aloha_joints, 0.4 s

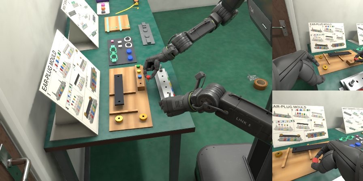R joints 4 35 -40 109 -9 -50 105, 483 -131 93, 35 53 -77, 84 -55 0, 6, tips 13 26 104, 13 51 105, 5 37 54, -8 34 48, -18 34 44. L joints -7 39 -24 124 26 -45 63, 419 111 153, 8 -65 -75, -99 -13 1, 18, tips 12 -18 104, 13 -61 106, 5 -36 62, -9 -34 55, -18 -33 50. Torso joints 852. Base. Camera 494 777 812, 4 -75 -66, -100 1 -7
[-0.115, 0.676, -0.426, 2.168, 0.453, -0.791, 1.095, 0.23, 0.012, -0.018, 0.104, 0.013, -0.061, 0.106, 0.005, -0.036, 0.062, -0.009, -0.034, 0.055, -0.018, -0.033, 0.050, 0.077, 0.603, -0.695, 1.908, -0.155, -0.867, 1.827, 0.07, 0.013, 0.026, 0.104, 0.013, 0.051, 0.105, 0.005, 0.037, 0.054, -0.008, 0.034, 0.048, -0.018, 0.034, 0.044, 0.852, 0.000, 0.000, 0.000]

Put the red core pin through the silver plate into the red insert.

[-0.114, 0.675, -0.426, 2.167, 0.452, -0.791, 1.095, 0.23, 0.012, -0.017, 0.104, 0.013, -0.061, 0.105, 0.005, -0.036, 0.063, -0.009, -0.034, 0.055, -0.018, -0.033, 0.049, 0.131, 0.754, -0.846, 1.965, 0.058, -0.658, 1.636, 0.00, 0.014, 0.039, 0.100, 0.015, 0.039, 0.101, 0.005, 0.037, 0.054, -0.008, 0.034, 0.048, -0.018, 0.034, 0.043, 0.852, 0.000, 0.000, 0.000]
